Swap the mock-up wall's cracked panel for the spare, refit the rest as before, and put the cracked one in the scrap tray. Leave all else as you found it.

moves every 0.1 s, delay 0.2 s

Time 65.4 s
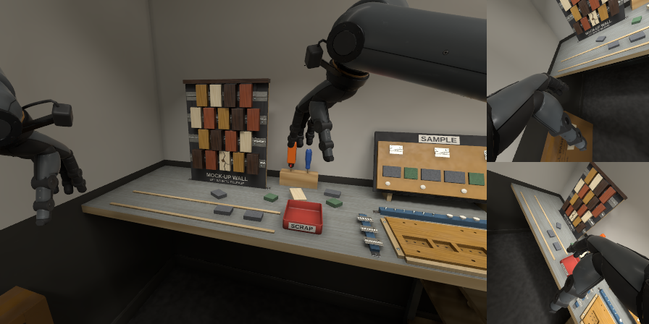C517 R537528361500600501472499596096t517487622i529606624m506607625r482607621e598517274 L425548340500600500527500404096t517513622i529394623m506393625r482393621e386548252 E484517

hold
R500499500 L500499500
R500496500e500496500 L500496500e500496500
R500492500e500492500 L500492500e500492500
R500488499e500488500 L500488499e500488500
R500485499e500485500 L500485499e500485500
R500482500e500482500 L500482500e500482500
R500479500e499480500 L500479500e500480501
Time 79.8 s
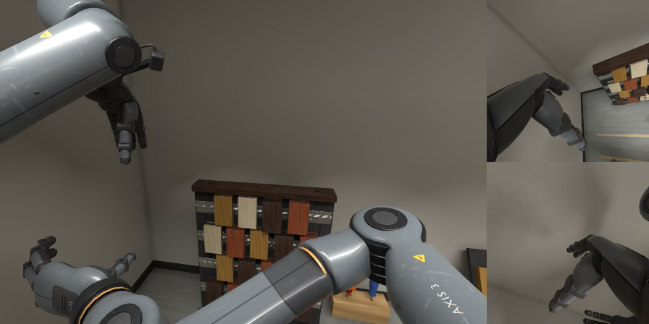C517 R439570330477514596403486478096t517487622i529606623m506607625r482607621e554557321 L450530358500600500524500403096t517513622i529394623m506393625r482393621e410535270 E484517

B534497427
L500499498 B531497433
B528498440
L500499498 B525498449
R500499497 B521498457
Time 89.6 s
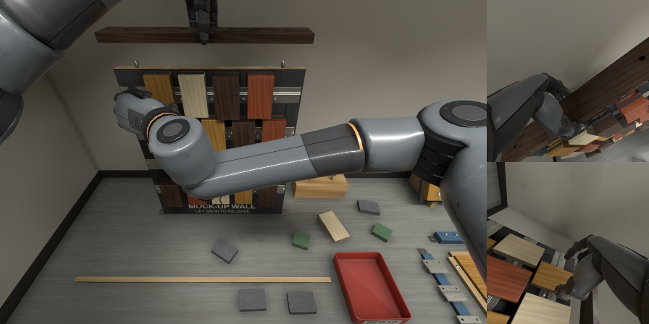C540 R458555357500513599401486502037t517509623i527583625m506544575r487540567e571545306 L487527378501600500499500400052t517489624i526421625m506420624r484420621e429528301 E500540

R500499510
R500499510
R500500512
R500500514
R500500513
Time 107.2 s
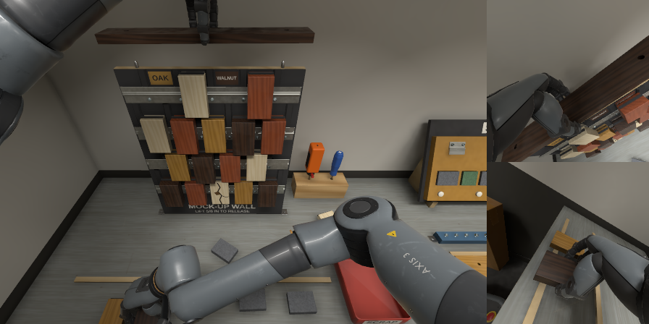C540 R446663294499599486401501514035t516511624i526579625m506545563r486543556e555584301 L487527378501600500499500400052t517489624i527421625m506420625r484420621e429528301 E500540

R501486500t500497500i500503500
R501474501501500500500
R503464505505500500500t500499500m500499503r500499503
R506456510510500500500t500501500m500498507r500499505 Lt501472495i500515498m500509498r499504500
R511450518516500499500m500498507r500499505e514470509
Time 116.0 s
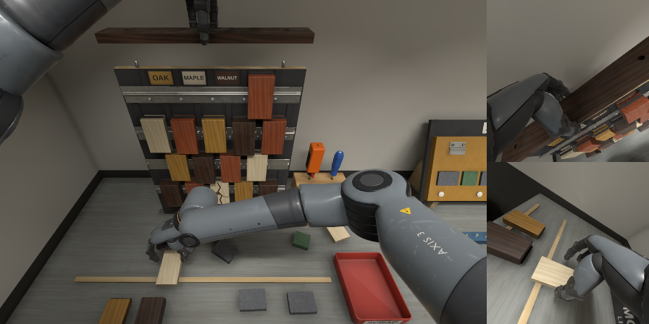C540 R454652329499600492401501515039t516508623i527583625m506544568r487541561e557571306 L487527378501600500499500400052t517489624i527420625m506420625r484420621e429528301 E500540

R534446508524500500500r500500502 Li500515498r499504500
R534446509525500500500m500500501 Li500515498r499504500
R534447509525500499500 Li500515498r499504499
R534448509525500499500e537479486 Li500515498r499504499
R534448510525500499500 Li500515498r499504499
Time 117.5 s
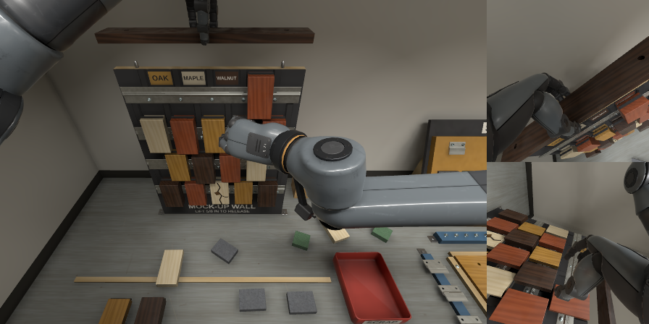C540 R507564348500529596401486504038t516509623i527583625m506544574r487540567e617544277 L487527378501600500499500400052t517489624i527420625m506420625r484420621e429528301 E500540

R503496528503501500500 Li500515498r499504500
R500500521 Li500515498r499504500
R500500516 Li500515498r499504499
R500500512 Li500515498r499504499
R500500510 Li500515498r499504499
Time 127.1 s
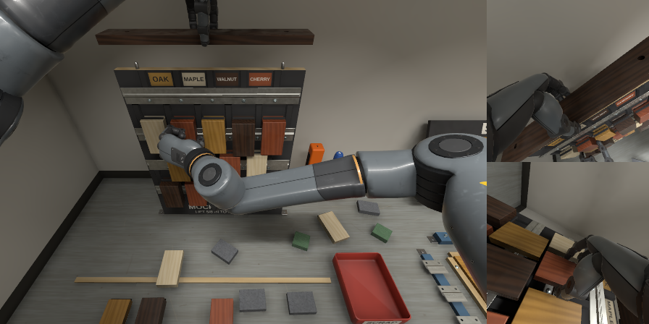C540 R467583368501514599401486503038t517509624i527583625m506544575r487541567e576557305 L487527378501600500499500400052t517489624i527420625m506420625r484420621e429529301 E500540

Li500515498r498504499
R500500499501500500500 Li500515498r498504499
Re500498500 Li500515498r498504499
Li500515498r498503500
Li500515498r498503500
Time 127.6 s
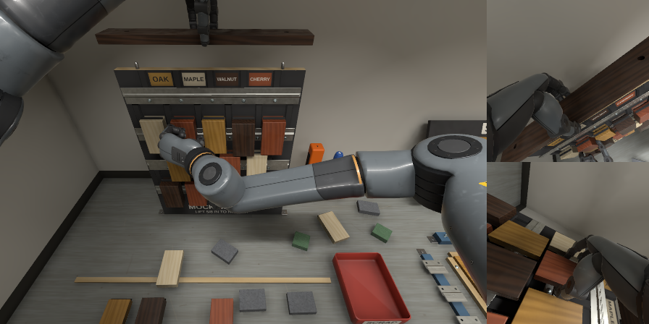C540 R467583369500514599401486502038t517509624i527584625m506544575r487541567e576557306 L487527378501600500499500400052t517489624i527420625m506420625r484420621e429528301 E500540

Li500515498r498503500
Li500515498r498504500
Li500515498r498504500
Li500515498r498504500
Li500515498r498504500
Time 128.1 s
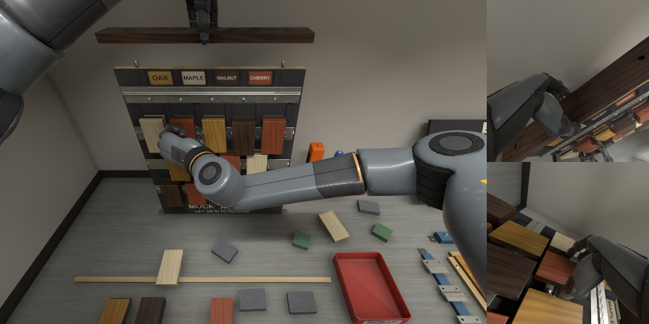C540 R467582369500514599401486502038t517509624i527584625m506544575r487541567e576556306 L487527378501600500499500400052t517489624i527420625m506420625r484420621e429528301 E500540

Li500515498r498504499
Li500515498m500510497r498504499
Ri500499500 Li500515498r498504499
Rt500504500i500495500 Li500515498r498503500
Li500515498r498503500
Ri500495500 Li500515498r498503500
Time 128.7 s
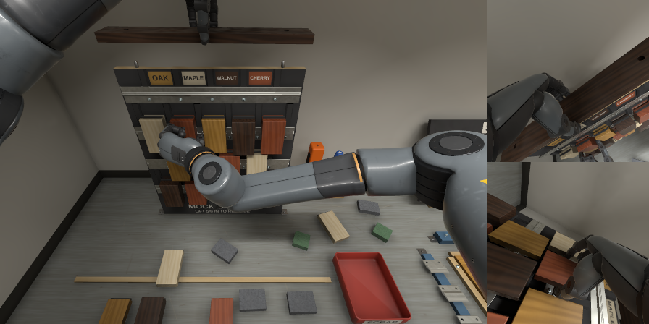C540 R467582369500514599401486502038t517509624i527583625m506544575r487541567e576556306 L487527378501600500499500400052t517489624i527420625m506420625r484420621e429528301 E500540

Rt500501500i500498500 Lt503472495i500515498r498504500
Rt500508500i499491499m500500498r500500498 Li500515498r498504500
Rt501516498i499484497m500500497r500500497 Li500515498r498504500
Rt501520497i498481496m500500497 Lt502472495i500515498r498503500
Rt502521497i499480496m500500497r500500497 Li500515498r498503500
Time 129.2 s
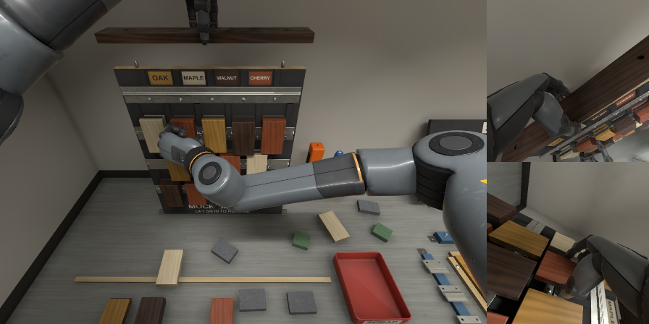C540 R467582369500514599401486502033t517511624i526579625m506544574r487541566e576556306 L487527378501600500499500400052t518489624i527420625m506420625r484420621e429528301 E500540

R500496499i498480496m500500497r500500497 Li500515498r498504500
R500491499m500500497r500500497 Li501515498r498504500
R500487499m500500497r500500497 Li501515498r498504499
R500488499 Li501515498m500509498r498504499
R501490500m500500497r500501497 Lt501472495i501515498r498504499
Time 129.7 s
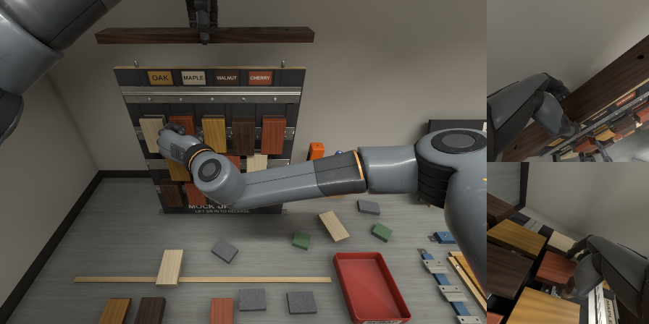C540 R467580369500514599401486502032t515512623i526578625m506544569r487541561e576555306 L487527378501600500499500400052t518489624i527420625m506420625r484420621e429528301 E500540

R501493500 Li501515498r498503500
R500496490 Li501515498r498503500
R500498477t504521497m500501498r500501498e501493499 Li501515498r498503500
R497505466496500500500 Li501515498r498503500
R492513459490500500500 Li501515498r498504500
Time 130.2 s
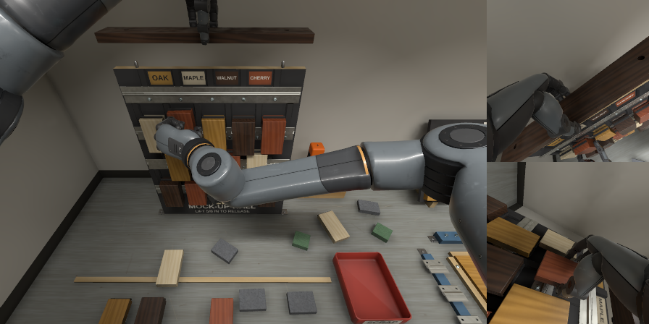C540 R467576366500514599401486502032t515512623i526578625m506544565r487542558e577553305 L487527378501600500499500400052t517489624i527420625m506420625r484420621e429528301 E500540

R484526461482500500500 Li501515498r498504500
R478539470474500500500e480506505 Li501515498r498504500
R475547478469500500500 Li501515498r498504500
R473549480468500500500 Li501515498r498504499
R473550480468500500500 Li501515498r498504499
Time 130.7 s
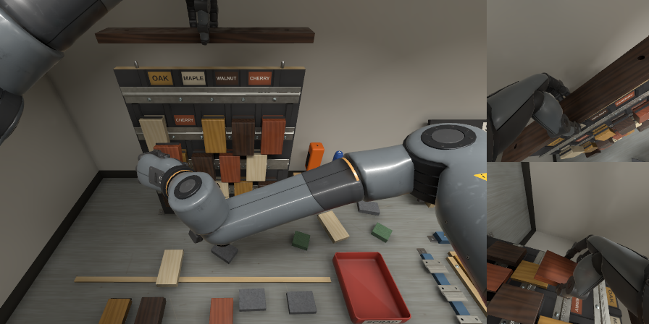C540 R459591348500544590401487506032t516512623i526578625m506545564r486543556e572554307 L487527378501600500499500400052t517489624i527420625m506420625r484420621e429528301 E500540

R474549480468500500500e476512501 Li501515498r498504499
R474550480468500500500e473511500 Li501515498r498503500
R474550481468500500500e473514498 Li501515498r498503500
R474551482468500501500e469513497 Li501515498r498503500
R474551482468500501500e467515494 Li501515498r498504500
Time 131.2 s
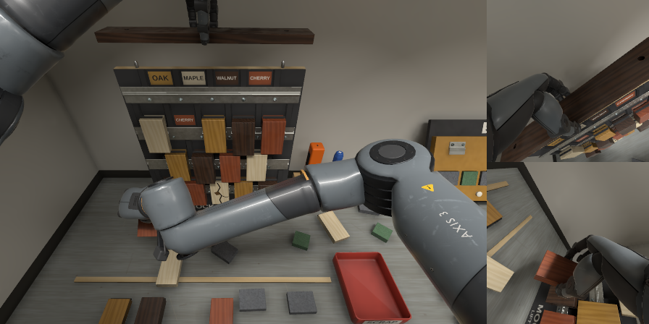C540 R444621336500588548401493513032t516512623i526578625m506545564r486543556e558561308 L487527378501600500499500400052t517489624i527420625m506420625r484420621e429528301 E500540

R475550484470500500500 Li501515498r498504500
R478550486472500500500 Li501515498r498504500
R483546488479500501500 Li501515498r498504500
R490540491488500501500 Li501515498r498504500
R497531496495500500500 Li501515498r498504499
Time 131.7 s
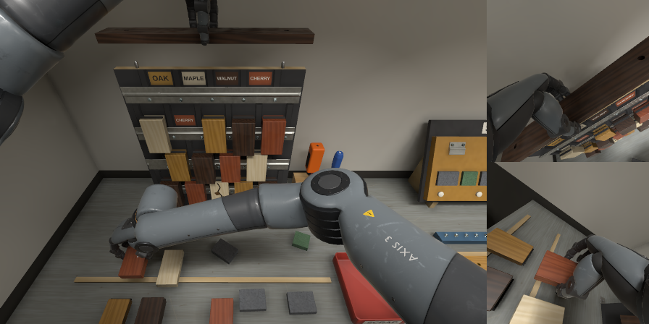C540 R431650326500600494401501515032t516512623i526578625m506545564r486543556e538571303 L487527378501600500499500400052t517489624i527420625m506420625r484420621e429528301 E500540

R499521499 Li501515498r498504499
R500514500 Li501515498r498504500
R500510500 Li501515498r498503500
R501505500 Li501515498r498503500
R501502500 Li501515498r498504500
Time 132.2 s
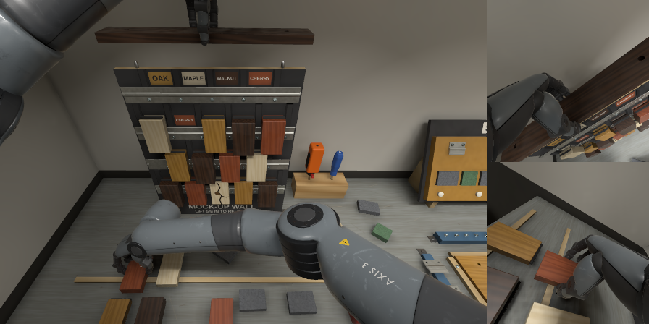C540 R429664324500599486401502515032t516512623i526578625m506545564r486543556e530582296 L487527378501600500499500400052t517489624i527420625m506420625r484420621e429528301 E500540

Li501515498r498504500
Li501515498r498504500
Rt504519498i498482497 Li501515498r498504499
Rt502508499i499492499 Li501515498r498504499
Rt500499500i500501500 Li501515498r498504499
R501501500 Li501515498r498503500
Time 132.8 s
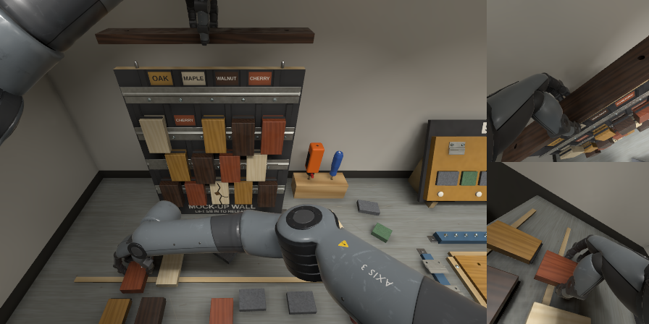C540 R429664324499599487401501515033t516512623i526578625m506545564r486543556e529583295 L487527378501600500499500400052t517489624i527420625m506420625r484420621e429528301 E500540

Rt500499500i500501500 Li501515498r498503500
R500499500t500498500i500502500 Li501515498r498503500
R500498500t500497500i500503500 Li501515498r498504500
R500490499 Li501515498r498504500
R501480500t500499500i500502500m500499504r500499503 Li501515498r498504500
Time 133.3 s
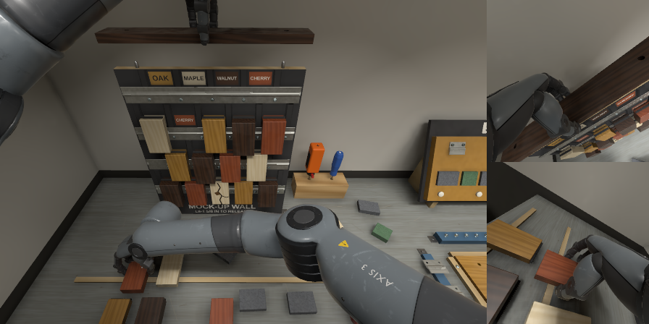C540 R429664324500599487401502515037t516510623i527581625m506545564r486543556e529583295 L487527378501600500499500400052t517489624i527420625m506420625r484420621e429528301 E500540

R506470502503500502500t500501500m500500506r500498506 Li501515498r498504500
R513464503507499505500t501501500m500500506r500498508 Li501515498r498504500
R524461506514498509500m500500506r500499506 Li501515498r498504499
R534462507520497513500m500500505r500500504e566495513 Li501515498r498504499
R541462506524495515500e576516500 Lt502472495i501515498r498504499
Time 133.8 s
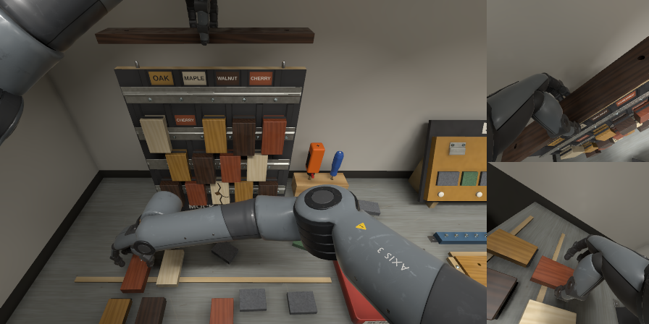C540 R432652325496600492401497514039t516508623i527583625m506544569r487541562e539576302 L487527378501600500499500400052t517489624i527420625m506420625r484420621e429528301 E500540

R544462508526495516500m500500502r500500502e576528487 Li501515498r498503500
R545462510527496516500e569530477 Li501515498r498503500
R544462511527498513500 Li501515498r498503500
R544462512527500510500 Li501515498r498504500
R543463512526501506500 Li501515498r498504500
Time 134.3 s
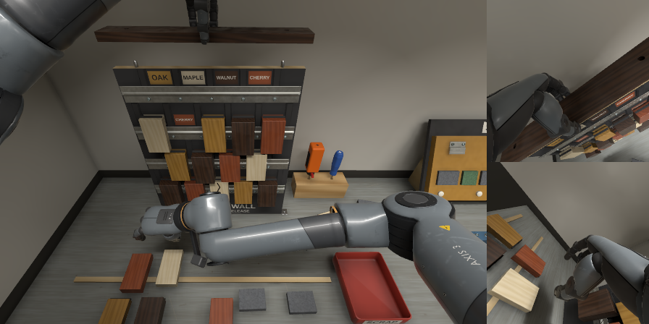C540 R452630331470589534405468499039t517508623i527583625m506544575r487540567e576582299 L487527378501600500499500400052t517489624i527420625m506420625r484420621e429528301 E500540

R543464513526504503500 Li501515498r498504500
R542464513526507500500 Li501515498r498504500
R542463513525509496500 Li501515498r498504500
R541463514524512493500 Li501515498r498504499
R541463514524514492500 Li501515498r498504499
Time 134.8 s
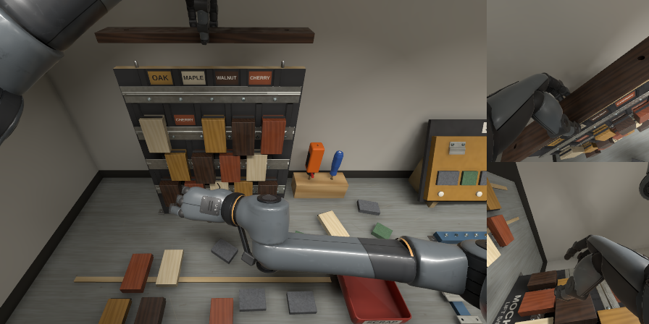C540 R475609338465559573408463485039t517508623i527583625m506544575r487540567e600591283 L487527378501600500499500400052t517489624i527420625m506420625r484420621e429528301 E500540

R541464514523515491500 Li501515498r498504499
R537467519521514492500 Li501515498r498503500
R531472527519513493500 Li501515498r498503500
R521481530513509495500 Li501515498r498503500
R510492529e497494507 Li501515498r498504500
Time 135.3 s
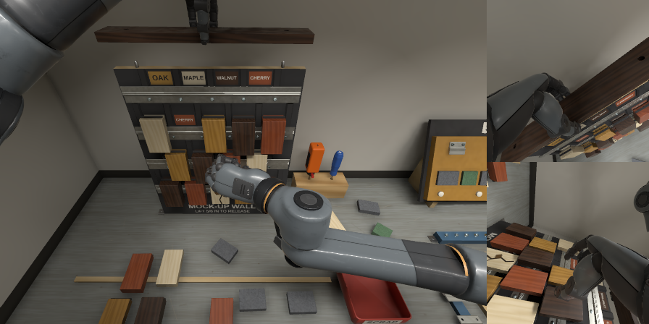C540 R498587347491525596402482496039t517508623i527583625m506544575r487540567e610586276 L487527378501600500499500400052t517489624i527420625m506420625r484420621e429528301 E500540

R502498524 Li501515498r498504500
R500500519 Li501515498r498504500
R500500515 Li501515498r498504500
R500500512 Li501515498r498504500
R500499510 Li501515498r498504499
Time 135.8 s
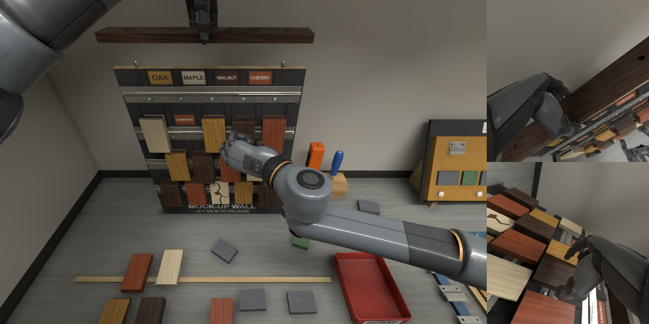C540 R504582361500514599401486502039t517508623i527583625m506544575r487540567e609584278 L487527378501600500499500400052t517489624i527420625m506420625r484420621e429528301 E500540

R500500509 Li501515498r498504499
R500500506 Li501515498r498504500
Li501515498r498503500
Li501515498r498503500
Li501515498r498504500
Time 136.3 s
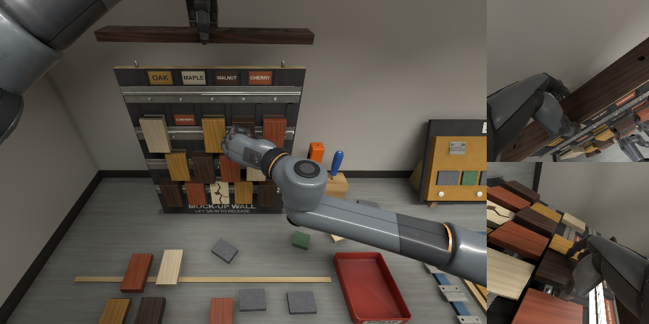C540 R504582367500514599401486502038t517509623i527583625m506544575r487540567e607585280 L487527378501600500499500400052t517489624i527420625m506420625r484420621e429528301 E500540

Li501515498r498504500
Li501515498r498504500
Li501515498r498504499
Li501515498r498504499
Li501515498r498504499
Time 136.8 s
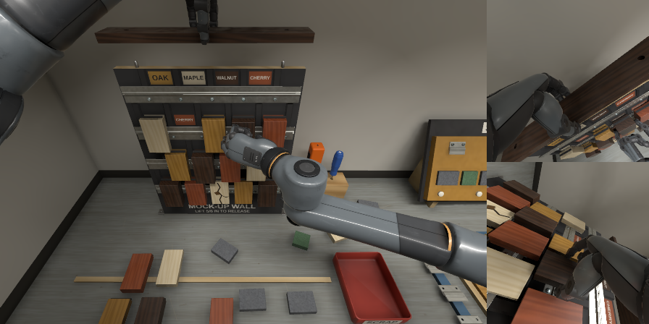C540 R504582367500514599401486502038t517509623i527583625m506544575r487540567e607585280 L487527378501600500499500400052t517489624i527420625m506420625r484420621e429528301 E500540

Li501515498r498503500
Li501515498r498503500
Ri500499500 Li501515498r498503500
Rt500505500i500495500 Li501515498r498504500
Li501515498r498504500
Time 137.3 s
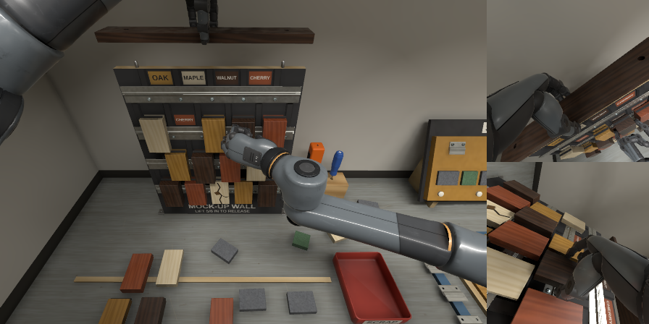C540 R504582367500514599401486502038t517509623i527583625m506544575r487540567e607585280 L487527378501600500499500400052t517489624i527420625m506420625r484420621e429528301 E500540

Ri500495500 Li501515498r498504500
Li501515498r498504500
Rt500510500i499489499m500500498r500500498 Li501515498r498504500
Rt501518498i499482497m500500497r500500497 Li501515498r498504499
R499496499t501520498i498481497m500500497r500500497 Li501515498r498504499
R499492499t502521497i498480496m500500497r500500497 Li501515498r498504499
R500488499m500500497r500500497 Li501515498r498503500
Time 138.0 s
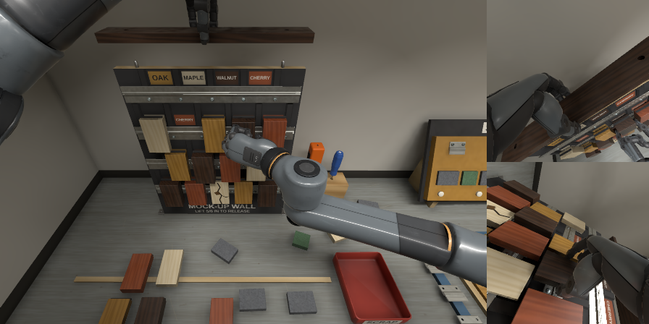C540 R504582367500514599401486502032t516512624i526578625m506544572r487540564e607585280 L487527378501600500499500400052t517489624i527420625m506420625r484420621e429528301 E500540

R500487500m500500497r500500497 Li501515498r498503500
R500488500m500500497r500500497 Li501515498r498503500
R501493499 Li501515498r498504500
R501496491m500500497r500501497 Li501515498r498504500
R500498479 Li501515498r498504500
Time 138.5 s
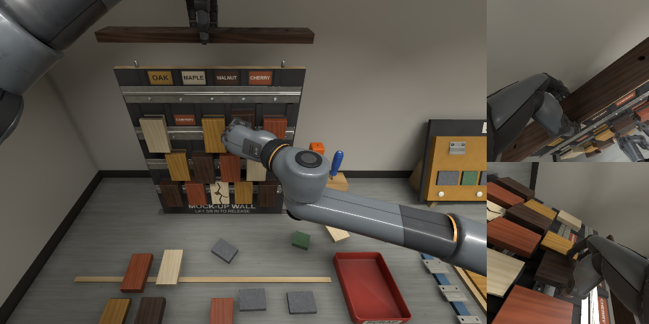C540 R504577367500514599401486502032t516513624i526578625m506544568r487540560e608581282 L487527378501600500499500400052t517489624i527420625m506420625r484420621e429528301 E500540

R498502467498501500500m500500497 Li501515498r498504500
R495508457494501500500t504520497i498480496m500501498r500501499e507496494 Li501515498r498504500
R489519455486500500500 Li501515498r498504499
R483531459479500500500 Lt503472495i501515498r498504499
R479539463474500500500 Li501515498r498504499
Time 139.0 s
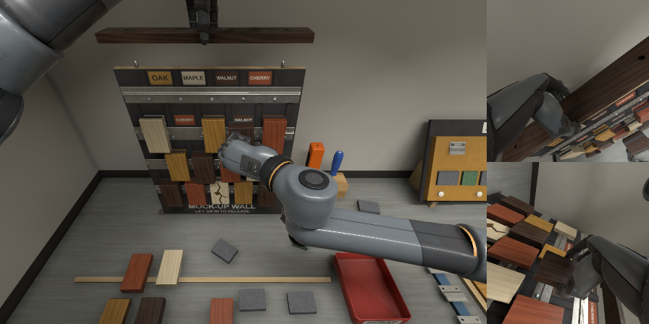C540 R503579351500521598401486503032t516513624i526578625m506545564r487542557e611580279 L487527378501600500499500400052t517489624i527420625m506420625r484420621e429528301 E500540

R477542464472500500500 Li501515498r498503500
R477543465471500500500 Lt502472495i501515498r498503500
R478542465471499500500 Li501515498r498503500
R478542465471499500500e481509511 Li501515498r498503500
R478542466472500500500e481511509 Li501515498r498503500
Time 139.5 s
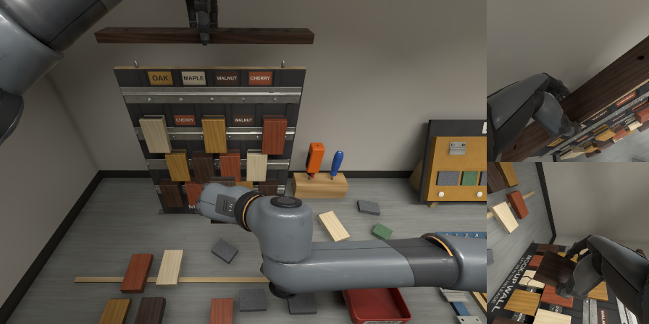C540 R491603331500566575401489510033t516513624i526578625m506545564r487542557e604583284 L487527378501600500499500400052t517489624i527420625m506420625r484420621e429528301 E500540

R478543466472500500500 Li501515498r498503500
R478544466471500500500 Li501515498r498503500
R478544467472500501500 Lt501472495i501515498r498503500
R478544467472500501500 Li501515498r498504500
R479545468473500500500 Li501515498m500509499r498504500
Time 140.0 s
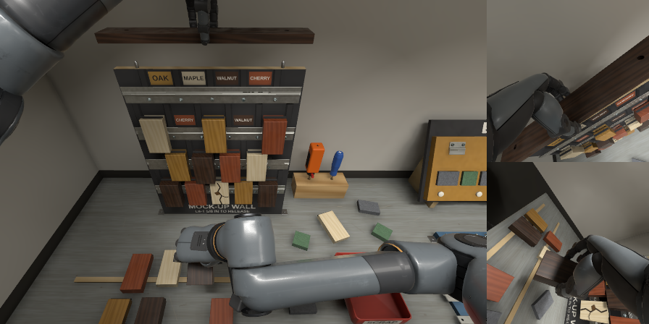C540 R479629311500595531401495514033t516513624i526578625m506545564r487542557e593591288 L487527378501600500499500400052t517489624i527420625m506420625r484420621e429528301 E500540

R481544472476500500500 Li501515498r498504499
R486542479481500501500 Li501515498r498504499
R492539487489500501500 Li501515498r498504499
R497531494495500501500 Li501515498r498503500
R499521498 Li501515498r498503500
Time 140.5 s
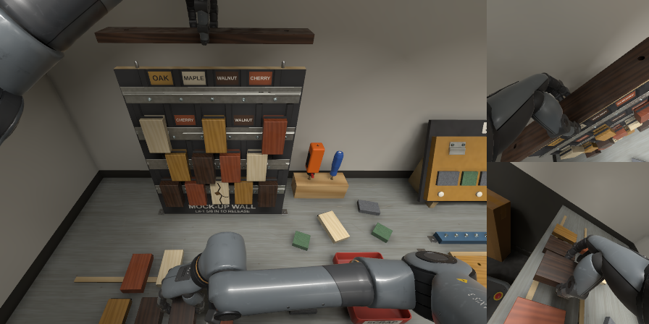C540 R469653295499599488401501515033t516513624i526578625m506545564r487542557e583601286 L487527378501600500499500400052t517489624i527420625m506420625r484420621e429528301 E500540

R500513499 Li501515498r498503500
R500510499 Li501515498r498504500
R500506500 Li501515498r498504500
R501503500 Li501515498r498504500
R501503500 Li501515498r498504499
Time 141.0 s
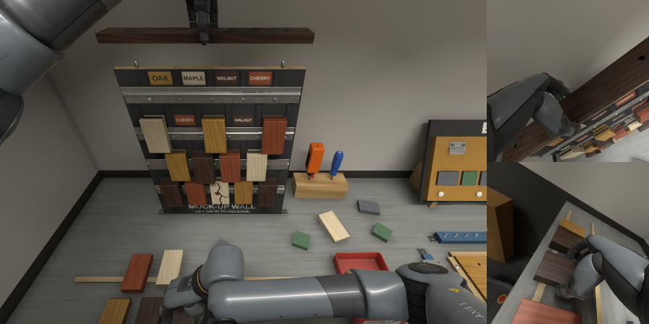C540 R468663294499599486401501515033t516512623i526578625m506545564r487542557e580605283 L487527378501600500499500400052t517489624i527420625m506420625r484420621e429528301 E500540

Li501515498r498504499
Ri498481496r500501499 Li501515498r498504499
Rt501510499i499491499 Lt503472495i501515498r498503500
Rt500500501i500501500r500499500 Li501515498r498503500
R501502500t500499500r500499501 Li501515498r498503500
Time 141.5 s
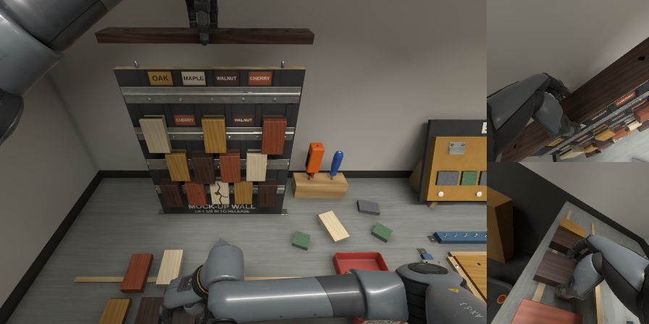C540 R468663294498599486401501515033t516512623i526578625m506545564r486543556e580605283 L487527378501600500499500400052t517489624i527420625m506420625r484420621e429528301 E500540

Rt500499500i500501500 Li501515498r498504500
R501499500t500498500i500501500 Li501515498r498504500
R501498500t500497500i500503500 Li501515498r498504500
R500491500 Li501515498r498504499
R500481500t500499500i500502500m500500501 Li501515498r498504499
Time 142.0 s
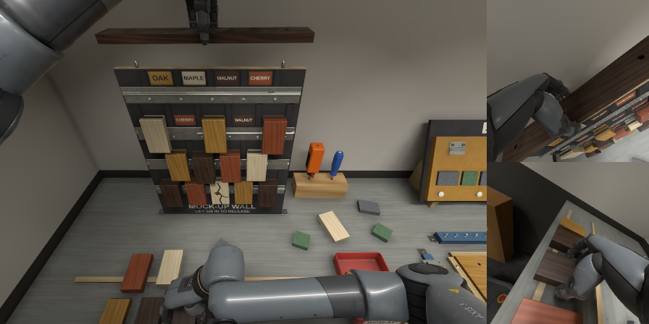C540 R469663294499599486401501515037t516509624i527581625m506545564r487542557e581605283 L487527378501600500499500400052t517489624i527420625m506420625r484420621e429528301 E500540

R501471503503500499500t501501500m500499505r500499504 Lt502472495i501515498r498504499
R502463508507500500500m500498507r500498506 Li501515498r498503500
R505458516514500500500m500499507r500498506 Li501515498r498503500
R509455525523500500500m500500506r500500505 Li501515498r498503500
R511455530528500500500r500500504e511481510 Li501515498r498504500
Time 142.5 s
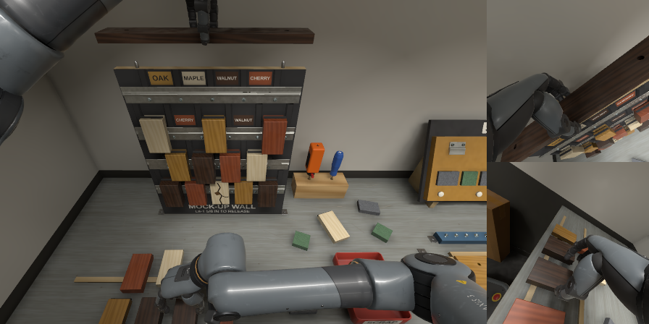C540 R469649297499600493401500515038t517509624i527583625m506543570r487540562e582602285 L487527378501600500499500400052t517489624i527420625m506420625r484420621e429528301 E500540

R511456532529500499500e510482509 Li501515498r498504500
R511456533530500499500m500500501e509484507 Li501515498r498504500
R511456534530500500500 Li501515498r498504499
R511458534530500500500 Li501515498r498504499
R511458534530500500500 Lt501472495i501515498r498504499
